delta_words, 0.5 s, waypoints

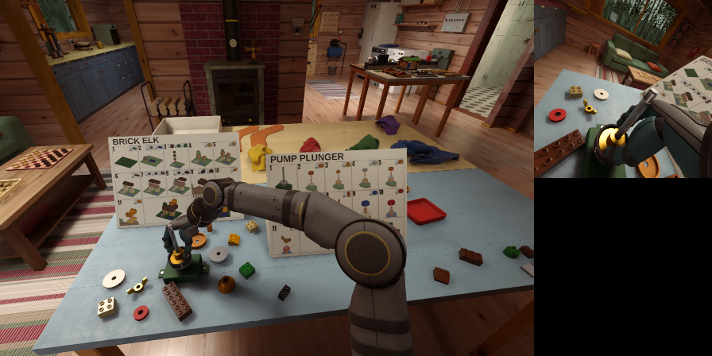R -227 487 389, -14 95 -28, -89 0 45, 35, tips 13 16 104, 20 63 105, 5 63 105. Base. Head -5 34. Camera 1356, 0 56 83, 100 0 0

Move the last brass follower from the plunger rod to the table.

R down 1 close 10t500505500i500495500m500495500 E501500
